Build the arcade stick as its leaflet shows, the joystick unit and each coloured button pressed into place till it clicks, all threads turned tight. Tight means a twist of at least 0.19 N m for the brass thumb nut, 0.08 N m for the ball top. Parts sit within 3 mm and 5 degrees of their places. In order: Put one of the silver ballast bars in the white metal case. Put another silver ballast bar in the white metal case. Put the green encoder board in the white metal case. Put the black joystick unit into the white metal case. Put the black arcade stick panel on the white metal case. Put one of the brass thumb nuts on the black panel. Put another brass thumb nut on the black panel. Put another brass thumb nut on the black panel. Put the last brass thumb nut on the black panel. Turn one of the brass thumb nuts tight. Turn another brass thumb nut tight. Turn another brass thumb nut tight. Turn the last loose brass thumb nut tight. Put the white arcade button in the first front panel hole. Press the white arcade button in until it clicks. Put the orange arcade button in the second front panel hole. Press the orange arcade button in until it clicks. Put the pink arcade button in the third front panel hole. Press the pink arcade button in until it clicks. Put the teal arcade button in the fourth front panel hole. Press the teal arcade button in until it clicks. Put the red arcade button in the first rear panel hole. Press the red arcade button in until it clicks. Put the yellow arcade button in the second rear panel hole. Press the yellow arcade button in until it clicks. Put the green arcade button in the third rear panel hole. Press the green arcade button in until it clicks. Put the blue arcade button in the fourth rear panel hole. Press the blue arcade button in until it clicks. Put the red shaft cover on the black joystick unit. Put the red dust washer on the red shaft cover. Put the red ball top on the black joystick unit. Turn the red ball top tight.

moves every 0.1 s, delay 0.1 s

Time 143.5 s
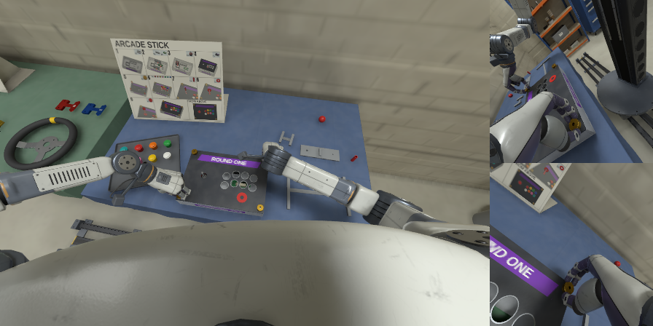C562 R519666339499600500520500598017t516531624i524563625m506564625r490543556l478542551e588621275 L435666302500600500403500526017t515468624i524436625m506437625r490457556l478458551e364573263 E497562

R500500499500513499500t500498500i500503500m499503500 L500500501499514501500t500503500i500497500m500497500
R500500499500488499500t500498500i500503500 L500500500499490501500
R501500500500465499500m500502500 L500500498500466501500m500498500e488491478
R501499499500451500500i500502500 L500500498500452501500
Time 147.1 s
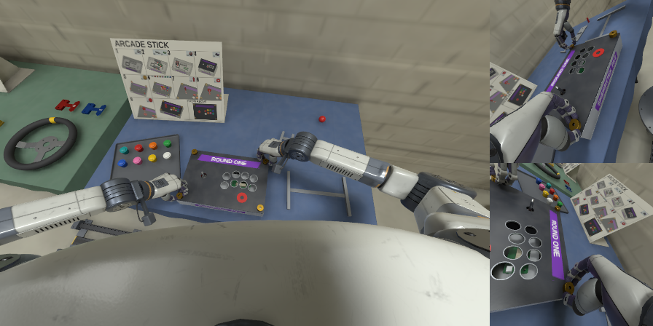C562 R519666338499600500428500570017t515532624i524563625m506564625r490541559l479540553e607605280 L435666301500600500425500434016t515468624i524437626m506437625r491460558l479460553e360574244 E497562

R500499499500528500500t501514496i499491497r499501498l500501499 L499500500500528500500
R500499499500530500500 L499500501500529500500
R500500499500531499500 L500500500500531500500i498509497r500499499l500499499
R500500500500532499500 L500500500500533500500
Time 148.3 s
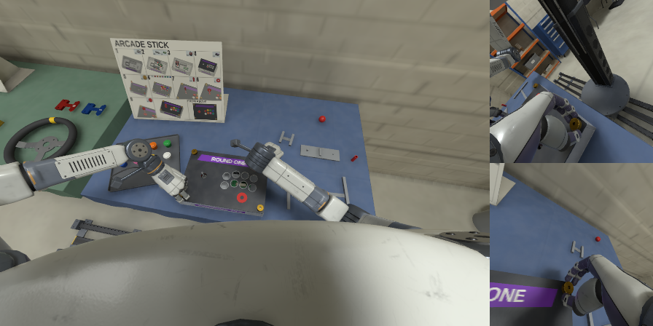C562 R519665338500600500553500585022t515529624i524565626m506566625r490542556l478541551e572630268 L435665302501600500419500558022t515470625i524433626m506435626r490459556l478458551e368578269 E497562

R499500500 Lt500502500i500500499m500499500r500501502l500501501
Lr500501503l501503503
Li500501500r500500507l500502505
R500500500500494501500 L500500499500495500500m500501499r500500506e498497498
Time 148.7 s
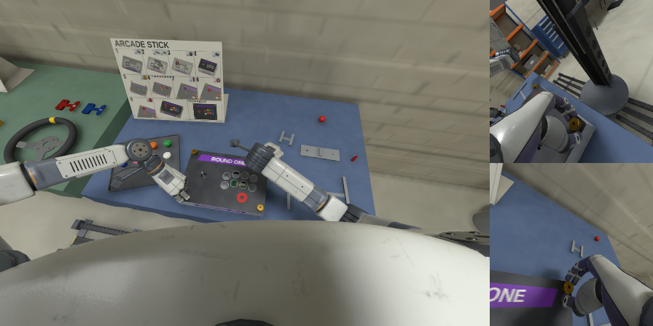C562 R519666338501600500553500585023t515528624i524567626m506567625r490542556l478541551e572630268 L435666302500600500419500559027t515474625i524432625m506432626r490460559l479460553e368578269 E497562

R500500500500483501500 L500500499500484500500l500500502e493493490
R501500500500468500500i500501500r500499502l500499502 L499500500500468500500i499501500r500500502l501500502
R501499500500454500500t500499500r501497503l500499504e553478506 L500500499500454500500r500500502
R501499499500451500500t500498500r500499506l500499503 L500500498500451500500
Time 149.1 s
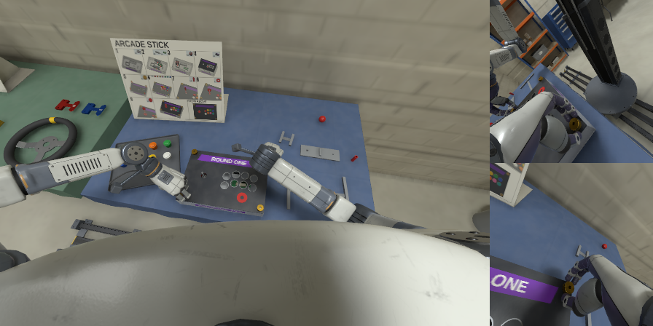C562 R519666338500600500533500595023t515528624i524567625m506567625r490542557l478541552e579628268 L435666302500600500408500539026t515474625i524432626m506433625r490460564l478461556e366576265 E497562

R502499499500456500500l501499505 L500499499500456500500l500500502
R501500500500462501500r500499503l501499504 L500500500500462500500
R501500501500466501500r500500502l501499504 L500500499501466500500l500500502
R501500501500468501500r500500502 L500500499501469499500e496499481
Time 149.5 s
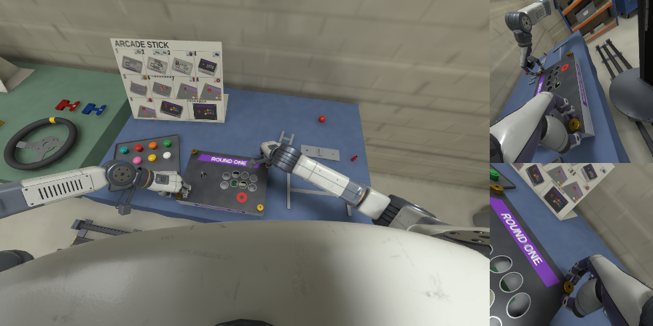C562 R519665338501600500467500594026t515527624i524567626m506567625r490539563l479539558e600615273 L435666302499600499404499473026t515474625i523433626m506433625r490460566l479461559e360571253 E497562

R501500500500470501500r500500502 L501499498500470499500
R500500500500471501500r500500502 L501500499500471500500e499512476
R500500501499471500500 L501500500500471500500
R500500501499469500500r500501501e511472524 L499501500500469500500
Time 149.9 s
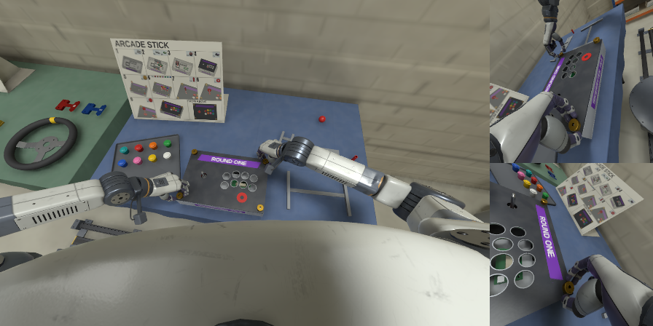C562 R519666338501600500431500572026t515527624i524567626m506567625r490540565l479539559e606606279 L435666301500600499423499437026t515474625i523433626m506433625r490460566l479461560e360575244 E497562

R501500501500466501500 L499500501501466500500
R502500501500464501500 L500500501501463501500
R501500501500462500500 L501499501501460501500
R500500501499460500500 L501499501501459500500
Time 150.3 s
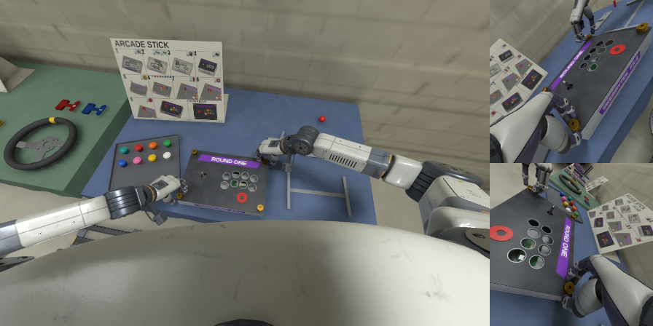C562 R520666339500600501408500538026t515527624i524567626m506567625r490540566l479539559e608598287 L435666301500600499455499411026t515474625i523433626m506433625r490460566l479461560e361581238 E497562

R499500501499456500500 L501500501500456500500
R499499501499450501500 L501501501500450500500
R499499501500447501500t500504501i499494500m500495500 L501501500500447501500t500494500i500506500m500504500
R499499501500453501500 L501500499499453501500
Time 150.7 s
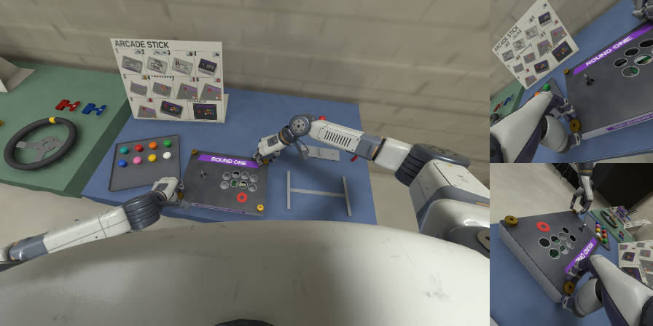C562 R520666339501600500402501479026t515527624i524567626m506567625r490540566l479539559e601595296 L435665302501600500514500401026t515474625i523433626m506433625r490460566l479461560e369596234 E497562

R500500500499466500500t500504500i500494500m500495500e474496521 L501500499499467501500t500497500i500506500m500504500
R501500500499491499500t500501499i500498499m500499499 L501501500499492501500t500498499i500502499m501500500
R501500500500516499500t500508497i499496498m500497498r500500499l500500499 L501501500500516501500t501491498i499505499m500502499r500500499l500500499
R501501499500538499500t501514496i498493497m500494497r500500497l500500497 L500501499500538501500t502484496i499507498m500505498r500500497l500500497e465458505
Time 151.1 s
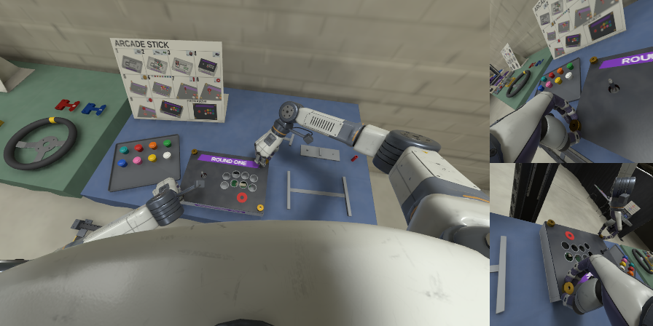C562 R519665339500600500420500440019t515529624i524564626m506564626r490540566l479539559e594594302 L436665301500600500553500415020t515471625i524437626m507436625r490460566l479461560e379609232 E497562

R501500499500551500500t502517495i498491497m500491497l501500497 L500500499500551500500t502481494i499509497m499507497l501500497
R501500499500554500500r500500497 L499500500499553500500r500500497
R500500499501551500500t503515496r500500497l501501497e526507469 L499500500499551500500t501482494i498511497m500508497r500500497l501499498
R500500499501546501500e515520465 L499500500500546499500l500500498
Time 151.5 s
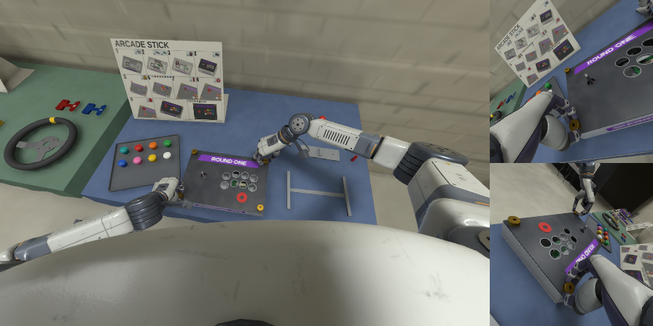C562 R519666339501600500400501493017t514532624i524563625m506564625r490540563l479539557e603595295 L435666301499600500499500400017t516469624i524437626m506437625r490460563l479461557e367593235 E497562

R500499499501542501500r500500497e505531461 L499500500500542499500i498511497r500500497l500500498
R500499499500539501500r500500497l500500498e496538460 L499500500500539499500r500500497l500500498
R500500499500537500500 L499500500500536499500
R500500499501534500500 L499500500500532499500r500499498l500499498
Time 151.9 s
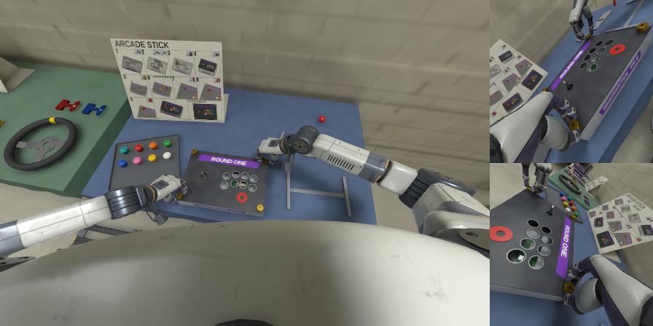C562 R519666339500600499417500555017t515532624i524563625m506564625r490540559l479540553e605608277 L435665301500600500438500422017t515469624i524438626m507437625r491460559l479460554e360577241 E497562

R500499499501531500500m500491496r500501498l500501498 L499500500500530500500
R500499499501529500500 L499500501500529500500
R500499500500530500500 L498500501500529500500r499499499l500499499e502492521
R500499500500531500500r499501499l500501499 L498500501500530500500
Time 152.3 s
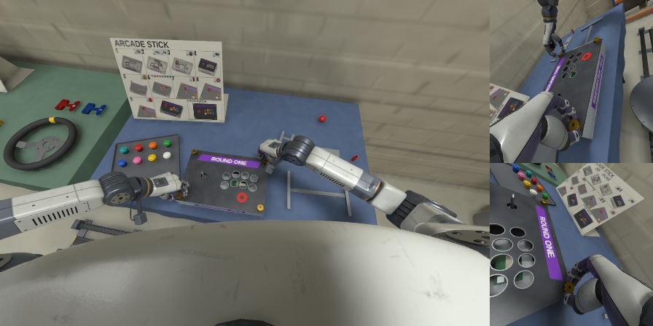C562 R519665338500600500447500585017t515532624i524563625m506564625r491541557l479541551e599617270 L435665301500600500412500453017t515469624i524437626m507437625r491459557l479459552e360572249 E497562

R500499499500534500500 L499501501500533500500
R500499499501535499500 L499500501500535500500i498512496m499509497r500499499l500499499
R499500500501542499500r500502500 L499500501499542500500
R499500500500551499500t501513496i499491498m500492497r500501500 L499500502499551500500t501485495i498510496m499508497
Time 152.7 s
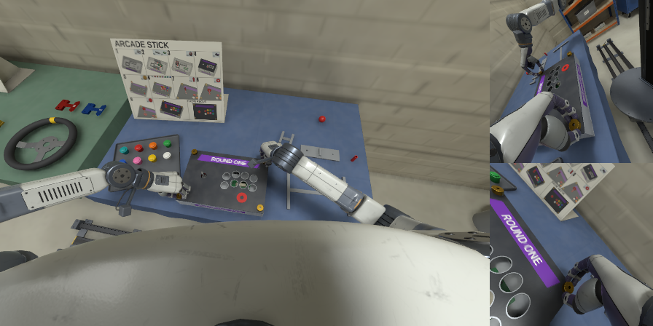C562 R519666338500600500490500599017t516532624i524564625m506564625r490542556l478541551e586627263 L435666301500600500400500497016t515468624i525437626m506436625r490458556l478458551e362575256 E497562

R499499500500550500500t501506498i500496499m500496499 L500500502500550500500t501493499i499505499m500504499
R499499500500540500500t500499500i500501500m500501500r500499500 L500500502500539500500t500501500i500499500m501500500r500501501l500501501e514509529
R500499499501517499500t500498500i499503500m500503500 L499500501500517500500t500503500i500497500m501497500
R500500499501492499500t500497500i499504500m500503500 L499500501499492500500t499504500i500496500m500495500
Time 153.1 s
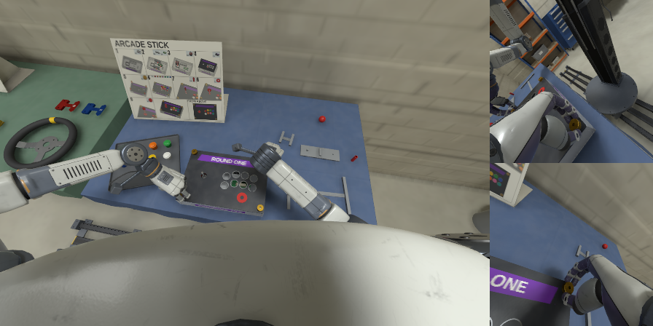C562 R519666338499600499544501590018t515531624i524564625m506564626r490542556l478541551e569632261 L435666302500600500414500551018t516469625i525436626m506436625r490458556l478458551e367579265 E497562

R501500499500468500500e540489503 L499500500499468500500
R501500500500453500500t500498500l500500501 L500500499500452500500t500502500
R502499500500451500500i501500500r500499502 L501500499500451500500m500501500
R501499500500457501500t500499500i500499500l500500503 L501499499500457500500
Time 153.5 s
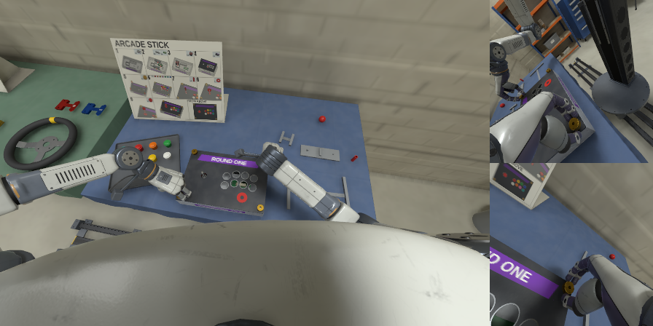C562 R519666338501600500512500599024t515528624i523568625m506567625r490542556l478541551e581629262 L435666302500600500402500519026t515473625i525432626m506431625r490459557l478459552e364577259 E497562

R500499500500463501500t500499500r500499506l500499503 L500500499501463500500i499499500r500501502l501500501
R500499501500466501500l501497503 L500500499501466500500i499500499r500501504l500500503
R501499500500468501500l501498503 L501499499500469499500l501502505e497501481
R501499501500469501500r500500502 L502499499500470499500
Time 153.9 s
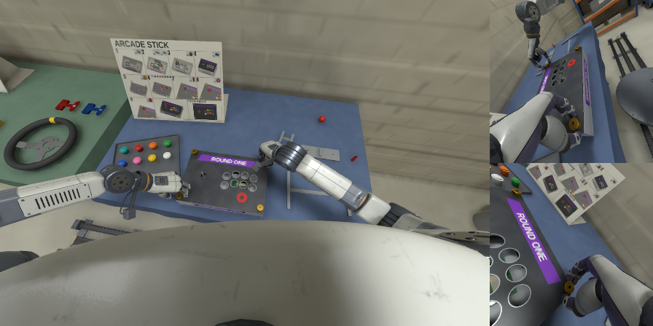C562 R519666338501600500454500589025t515527624i523567625m506567626r490540562l478539555e599618269 L435666301499600500408499460026t516473624i524432626m506433625r490460560l478459554e360573248 E497562

R501500500500470501500r500500502l500500503 L501500499500470500500r500500504l500500502e500513476
R500500501500470501500l500500502 L501500500501469500500t499501500r500500504l500500502
R500500501499467501500 L500500500500467500500r500499503
R500499501499465501500e509472529 L500500501500465500500r500500502l501501502
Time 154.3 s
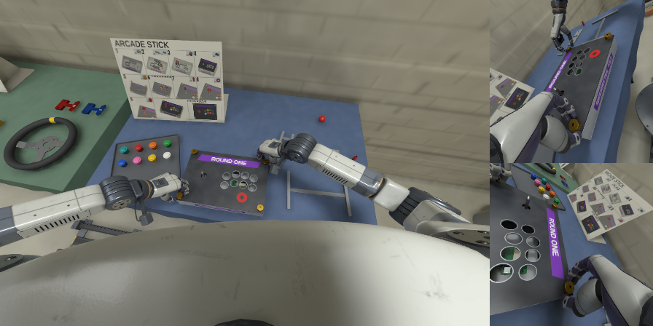C562 R519666338501600501425500566025t515527624i523567625m506568626r490540564l478539557e604611275 L435666301500600499429499430026t515473624i524432625m506433625r490460564l478460557e360577242 E497562

R501499501500463501500 L500500501501462501500
R501500502500460500500i500501500r500500501l501500501 L500500501501458501500r500500501
R500500501500455500500 L501500500501454500500l500500501
R499500501499450500500 L501500501500450500500
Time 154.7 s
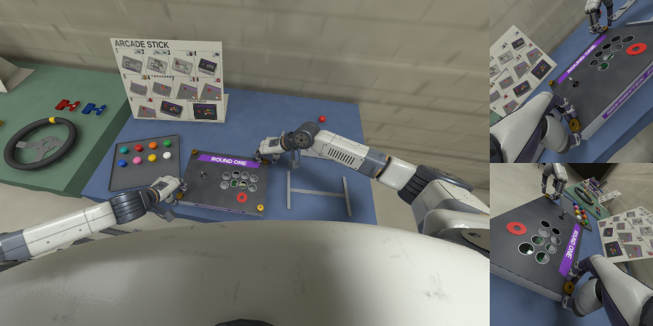C562 R520666339501600500402501520025t515527624i523567626m506568626r490540564l479539558e605602286 L435665301500600500473500404026t515474624i524432625m506433625r490460565l479461559e364587234 E497562

R499499501499445501500i500498500m500498500r500500501l500500501 L501500500500446501500t500499500i500501500m500501500
R499499501499449501500t500504500i500495500m500494500 L501500500499449501500t500495500i500504500m500505500
R500499501500460500500i500495500 L501501499499460501500m500505500
R500500500500481500500t500504500i500495500m500497500 L501501500499481501500t500495500i500505500m500505500
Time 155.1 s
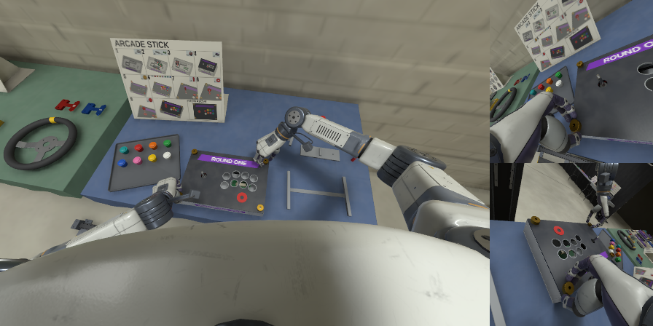C562 R519665339499600500416499445021t515528624i524565626m506565626r490540566l479539559e592599300 L435665301501600500549500413022t515472624i524434625m506436625r490460566l479461560e382612228 E497562

R501500500500507499500t500499500i500498499m500498499 L501501500500507501500t501499500i500502500m500501500
R501501500500531499500t500506498i500496498m500496498r500500499l500500499 L501501500500531501500t501493498i499502499m500504498r500500499l500500499
R501501499500547499500t501512497i499494498m500493497r500500497l501500497e533501473 L500501500500548500500t502486496i499504498m500506497r500500497l500500497e454447509
R501500499500555500500t502517495i499491498m499490496 L500500500499555500500t501482494i499507498m500508497l501500497
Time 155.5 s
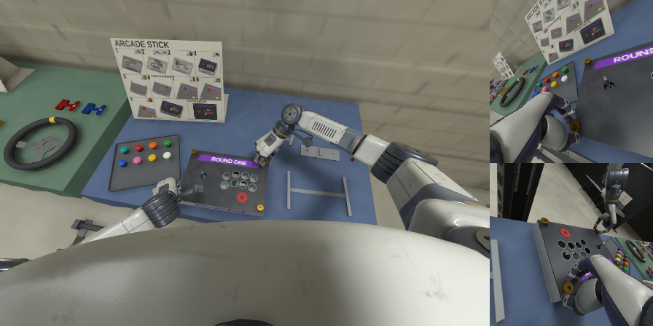C562 R519666339501600500409501459018t515530624i524563625m506564626r490540565l479539559e598600295 L435666301500600500534500406019t515470625i523436625m506437625r490460565l479461559e374603230 E497562

R500500499500557501500r500500497l501501497e527514459 L500500500499557500500r500500497
R500500499500553501500t502514495r500500497l501500497e513528453 L500500500500553499500m499508497r500500497l501499498
R501500499501546501500l500500498 L499500500500545499500i499507498l501500498
R501500499501541500500i498492497r500500497l500500498e499523467 L499500500500540499500t500484495r500500497l500500498
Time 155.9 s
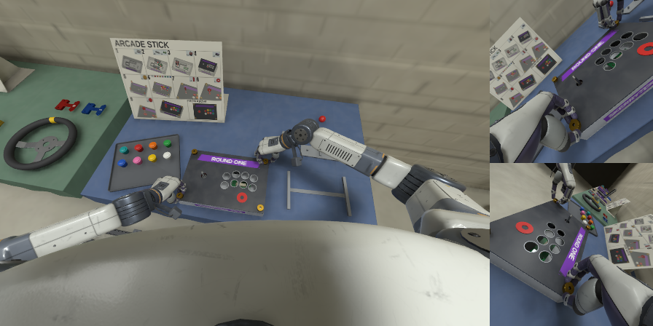C562 R519666339501600499403501524016t514531624i524562625m506563625r490540562l479539555e604605283 L435666301499600500468499405017t516469624i524437625m506437625r490460562l479461556e364586235 E497562

R500500499501537500500t503514496r500500497l500500498 L499500500500536499500r500500497l500500498
R500500499500533500500 L499500500500532499500
R501499500500531500500r500501498l500501498 L499500500500529500500r500499498l500499498
R501499499501530500500 L499500501500529500500e500489522
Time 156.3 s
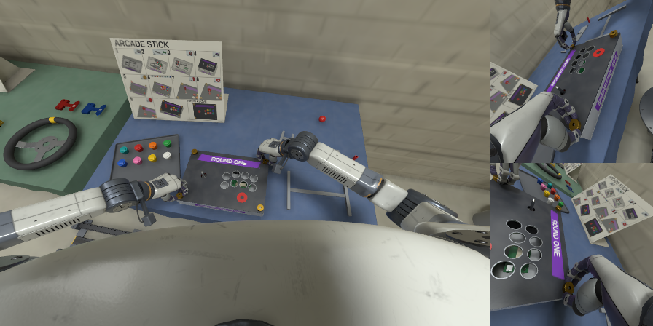C562 R519666338500600500427500569017t515531624i524562625m506563626r490540559l479539553e602614272 L435665301500600500426500433017t515469624i524436625m505437625r491460559l479460554e360576242 E497562

R500499499501531500500 L499500501499530500500
R500500499500533500500t501513496r499501499l500501499 L499500501499532500500t499485495i499508497r499499498l500499499
R500500499500535499500 L500500501500534500500
R500500499500537499500 L500500501500537500500
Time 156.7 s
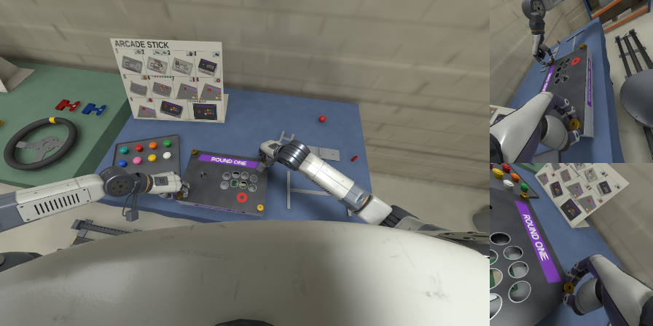C562 R519666338499600500468500595017t516532624i524563625m506563625r490541557l478541551e590625262 L435666301500600500403500474017t516468624i524436625m505437625r490459557l478459552e361575251 E497562

R500500500500544499500r500501499l500501500 L500500501499545500500r500498499l500499499
R500500500500551500500t500511497i498492498m500492497e440521490 L500500501499552500500t499488496i499507498m500507497r500499500
R499499499500548499500t500504499i499497499m500497499 L500499501499547500500t500496499i499503500m500503499
R499499499500536499500t500499500i500501500m500501500r500499500l500499500 L500499501499535500500t501501500i500499500m500499500r500501500l500501501
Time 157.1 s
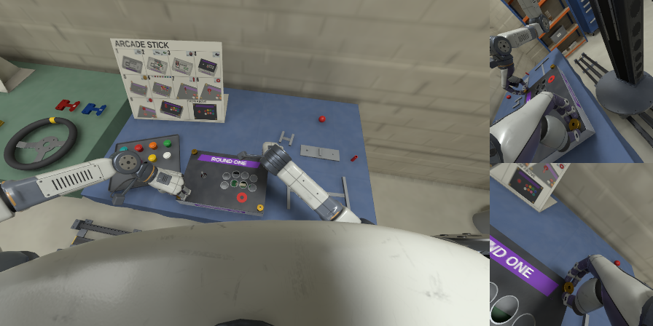C562 R519666339499600500529501596017t516531624i524563625m506563625r490542556l478542551e569633258 L435666302500600500407500536017t515468624i524436625m505437625r490457556l478458551e366581262 E497562

R500500499500512499500t500497500i500503500m500503500 L500500501500511500500t500503500i500497500m500497500r500501500
R501500499501487500500i500503500m500503500 L500500500500488500500t500503500
R501500499501464500500e546491503 L499500499500465500500e487487478
R501499500500451500500m500501500 L500499499500451500500
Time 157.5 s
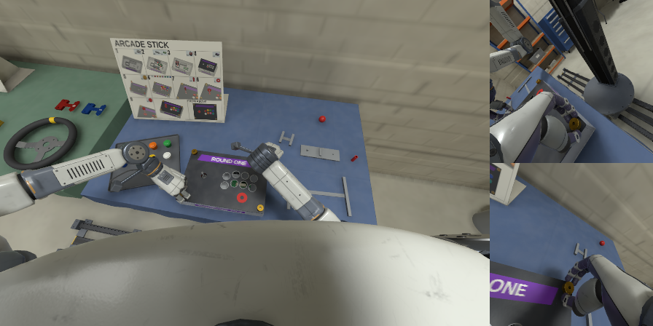C562 R519666338500600500534500594023t515528624i524566625m506567626r490541556l478541551e572633258 L435666302500600500409500541023t515471624i524433625m505434625r490458556l478459552e365580260 E497562

R501499500500451500500 L500499499500451500500
R501498500500457501500 L500500499500457500500
R500499500500462501500r500500502l501500501 L500500499500461500500
R500499501500465501500 L501500499500465499500i500501500m500499500r500500501l501500501e495496480
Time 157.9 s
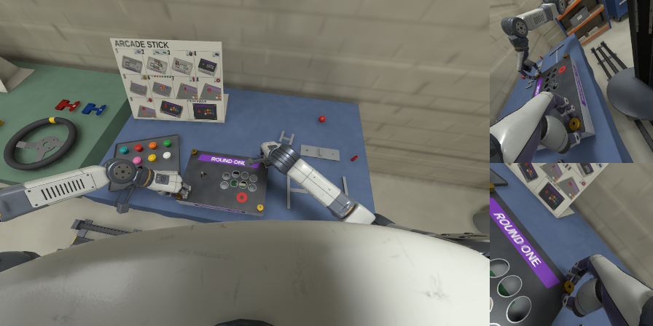C562 R519666338501600500472500596024t516528624i524567625m506567626r490541557l478541551e591624263 L434666302499600500402499478024t515472624i524432625m505434625r490458556l478459552e360574250 E497562

R501499501500467501500 L502500499500467499500e498504479
R501499501500468501500 L501500499500469500500t500501500r500501502e500510476
R500499501500469501500r500500502l500499502 L501499499500469500500l500500502
R500500501500467501500 L500500499500467500500m501500500r500501506l500500503
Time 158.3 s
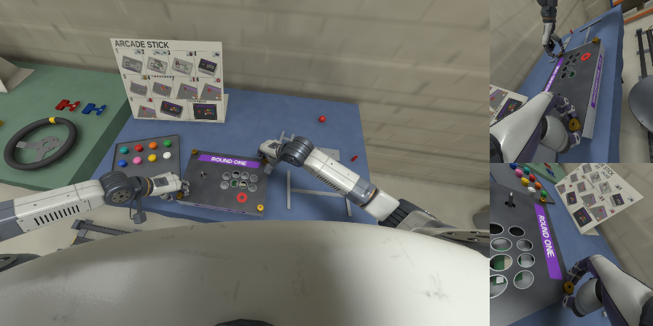C562 R519666338501600500432501573024t516528624i524567625m506567626r490541558l478541552e601615271 L435666301500600499422499438024t515472624i524433625m505433625r490459558l478459553e360577241 E497562

R500500501499464501500 L500500500501464500500t500501500l500502505
R500499501499462501500r500500501l500500501e507476530 L500500501501462501500i499499500
R500499501500458501500 L501500501501457501500r500500502l501501503e517539475
R500500501500454501500 L501500501501452500500r500500502
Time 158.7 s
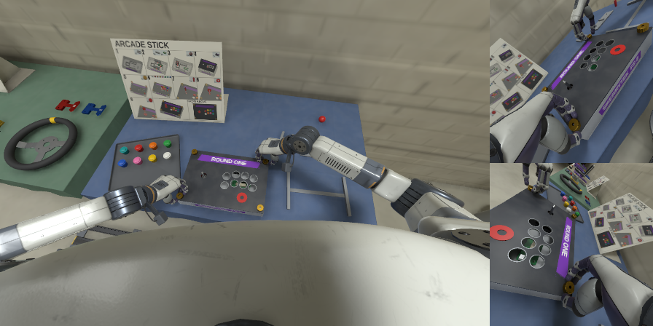C562 R519666339501600500407501537024t516528624i524567625m506567626r490541560l478540554e604607280 L435666301500600499455499411025t515473624i524433625m506433626r490460563l478461557e362583235 E497562

R500500502499448501500 L501500500500447500500r500500502l501500501
R499499502499444500500 L500500501500444501500l500500501
R499499501500448500500t499503501i500495500m501499500r500499506l501499505 L501501500500448501500t500496501i500504501m500505500r500500501e552560489
R499499501500458500500 L501501500499459501500
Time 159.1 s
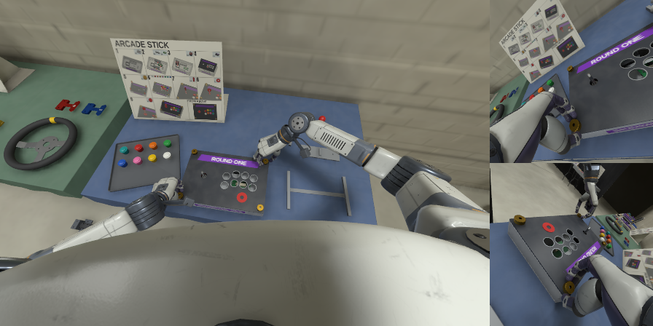C562 R519666339500600500408500460024t515528624i524567625m506567626r490541561l478540554e594602296 L435665301501600501534500406026t515473624i523433625m506433625r490460565l479461559e381610224 E497562

R500499501499473500500t500504501i500495500 L501500500499473501500t500496500i500505500m500506500
R499500500499487500500t500502499i499498499m500498499r500500501 L502500500499487501500m500502499
R500500500t501507497i499496498m500495498r500500498l500500499 Lt501490497i500505498m500504498r500500498l500500499
R500500500t500509497i499495498r500500497l501500497 Lt502484495i499507497m499507496r500500497l501500497
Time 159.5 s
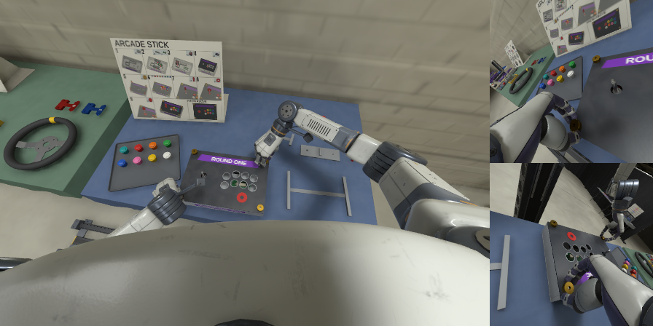C562 R519665339499600500426499433020t515530625i524564626m507566626r490540566l479539559e588601300 L435665301500600500562500422019t515471625i524436626m507437626r490460566l479461559e389618224 E497562

Rt500510497m500495498r500500497 L501500500t502483494i499508497m499508496
Rt500511497i499494498r500500497l501501497 Lt502483495i498509498m499509497r500500497
Rr500500497 Lr500500497l500500498
Ri499494499r500500497l500500498 Lt503484495l500500498
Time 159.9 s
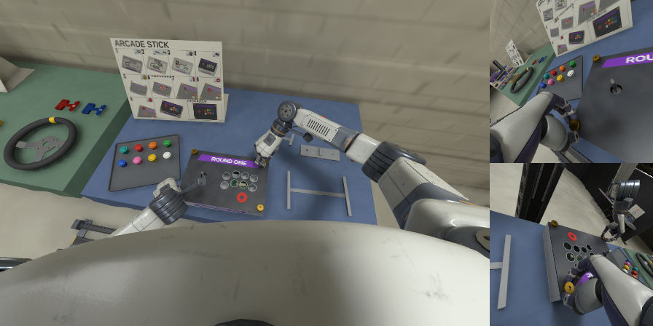C562 R519666339500600500426500433018t515531624i524563625m507565625r490540562l479539556e588601300 L435666301500600500562500422017t514469624i524437625m506438625r490460562l479461556e390618224 E497562

Rr500500497l500500498 Li499509497r500500497l500500498
Ll501499498
Rr500501497l500501498 Lr500499497l500499498
L501499501
